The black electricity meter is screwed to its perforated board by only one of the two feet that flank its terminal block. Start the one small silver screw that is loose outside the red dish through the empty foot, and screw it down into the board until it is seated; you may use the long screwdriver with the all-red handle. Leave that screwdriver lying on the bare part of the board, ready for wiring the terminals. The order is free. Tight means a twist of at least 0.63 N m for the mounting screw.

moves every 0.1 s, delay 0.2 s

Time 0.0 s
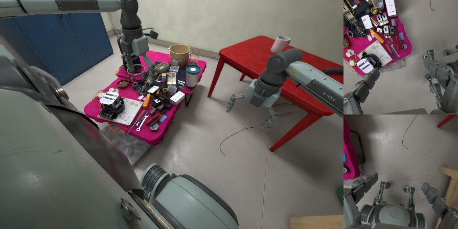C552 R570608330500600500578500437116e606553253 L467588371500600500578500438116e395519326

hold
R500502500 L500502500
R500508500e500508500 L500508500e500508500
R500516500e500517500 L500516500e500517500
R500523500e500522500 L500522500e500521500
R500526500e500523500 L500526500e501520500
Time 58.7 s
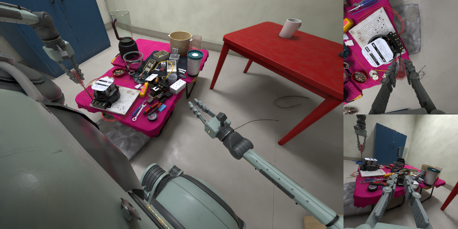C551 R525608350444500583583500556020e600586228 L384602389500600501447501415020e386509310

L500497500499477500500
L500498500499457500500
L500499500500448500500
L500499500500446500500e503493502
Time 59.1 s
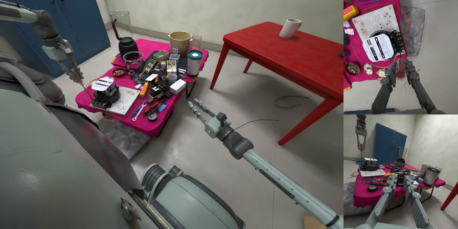C551 R525608350444500583583500556020e600586228 L384601389500600500473500404020e386508310

L500499500500445500500
L500500500500445500500
L501500500500446499500
L501500500500446499500
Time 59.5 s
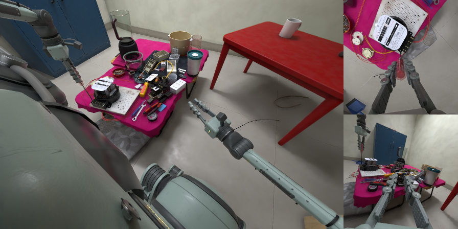C551 R525608350444500583583500556020e600586228 L384601389500600500552500415020e387506311

L500500500500445500500
L500500500499445500500
L500500501500446499500
L500500501500446500500
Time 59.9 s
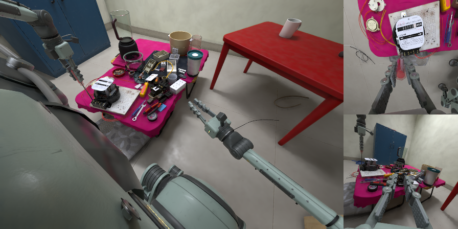C551 R525608350444500583583500556020e600586228 L384601389500600501598500480020e388504312

L500499500500445500500
L500499500500445499500
L500499501500446499500
L500500501499446500500e506494506
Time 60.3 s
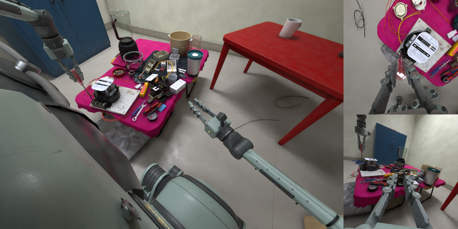C551 R525608350444500583583500556020e600586228 L384601389500600501581500559020e389502313

L500500501499445500500
L499500500500445500500
L499500500500446499500
L500501500500446499500
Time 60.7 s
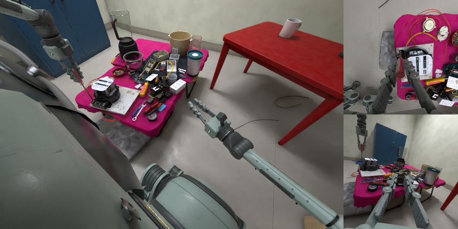C551 R525608350444500583583500556020e600586228 L384601390500600500512500599020e391500315

L500500500500446500500
L499500500500448500500e508491506
L499500500500459500500
L500500500500472500500
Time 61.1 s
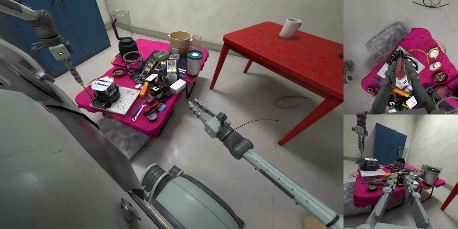C551 R525608350444500583583500556020e600586228 L384601390500600501436500577020e393498316

L500501500500485500500
L500502500
hold
hold
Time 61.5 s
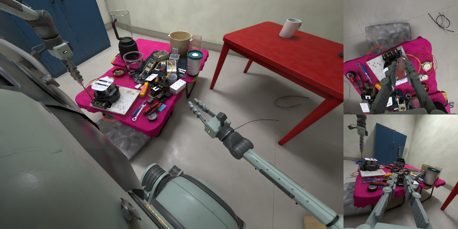C551 R525608350444500583583500556020e600586228 L384602390500600501413500549020e396496318

L502500499
L503500499
L503500499
L502500499
hold
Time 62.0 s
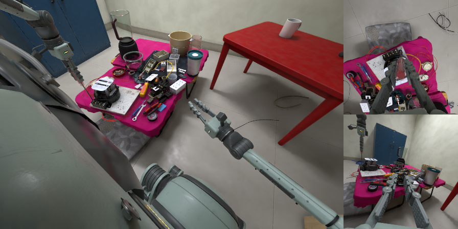C551 R525608350444500583583500556020e600586228 L385602390500600501413500549020e396495318

hold
L501499500
hold
L499500501
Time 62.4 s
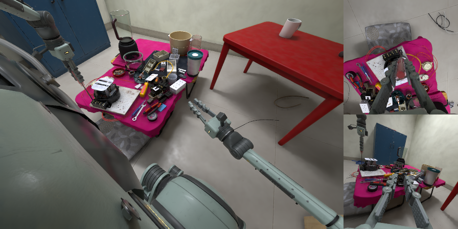C551 R525608350444500583583500556020e600586228 L385602389499600501413499549020e396495318

L496500501
L496500501
L497500501
L498500501
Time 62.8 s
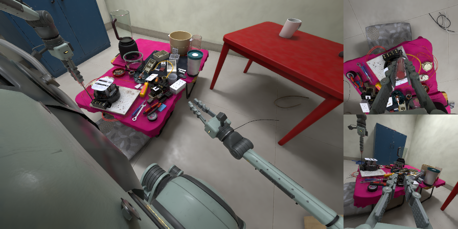C551 R525608350444500583583500556020e600586228 L384602390501600500413500549020e396496318

hold
L500500500
L502501499
hold
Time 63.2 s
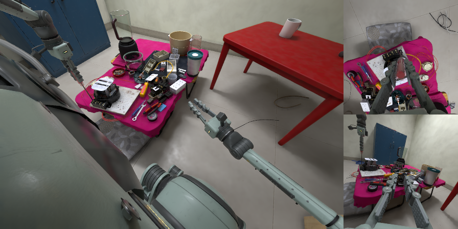C551 R525608350444500583583500556020e600586228 L384602390501600500413501549020e395497318

hold
hold
L501500500500503500500
L501501500500509500500
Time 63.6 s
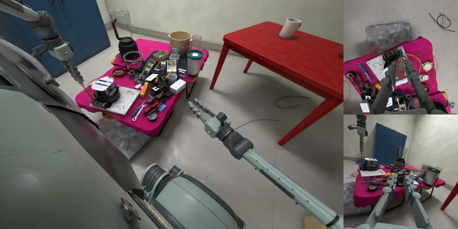C551 R525608350444500583583500556020e600586228 L384602390500600501413500549020e395496318

L501501500500527500500
L501501499500545500500
L501501499500554500500
L501501499500556500500
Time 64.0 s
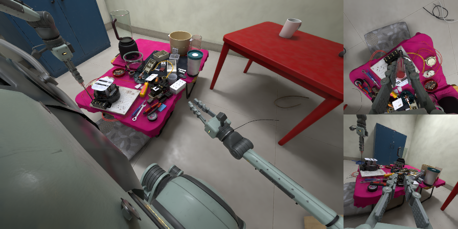C551 R525608350444500583583500556020e600586228 L384602390500600500430500572020e395497318

L500501499500556500500
L500501499500556500500
L500501500500556500500
L500501500500557500500
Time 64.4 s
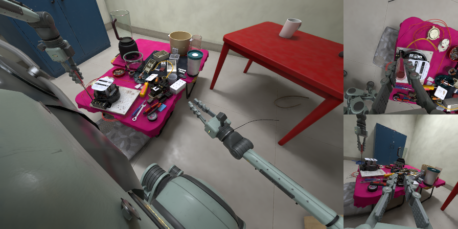C551 R525608350444500583583500556020e600586228 L385602389500600501506499600020e392499315

L500501499500557500500
L500501499500556500500e498503499
L500501500500556500500
L500501500500556500500
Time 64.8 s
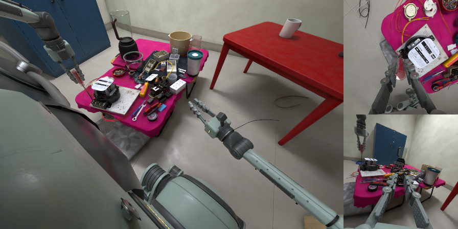C551 R525608350444500583583500556020e600586228 L385602389500600501579499562020e390502313

L500501500500556500500
L500501500500556500500
L500503499500556500500
L500504499500556500500
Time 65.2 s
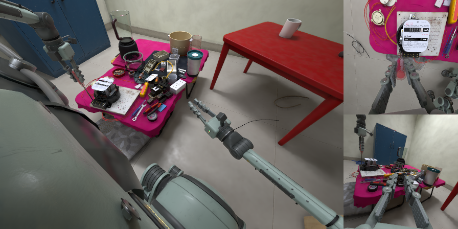C551 R525608350444500583583500556020e600586228 L384603389500600501598500483020e389504312

L500506499500557500500
L501508499500557501500
L501510499500556501500
L501511499499556500500
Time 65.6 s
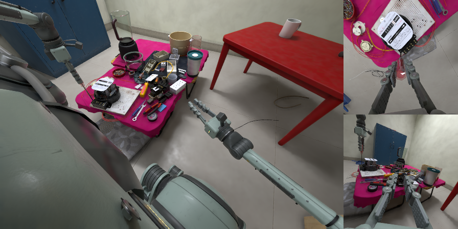C551 R521609351445500583583500555020e594587228 L380604391500600501552501415020e382507313

L501512499499557500500
L501512499500553500500
L501512499500534500500
hold
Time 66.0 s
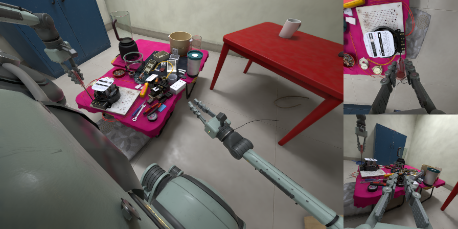C551 R521609351445500583583500555020e594587228 L380604391500600501472501404020e382509313

hold
hold
L501514498499504500500
L502516497499505500500
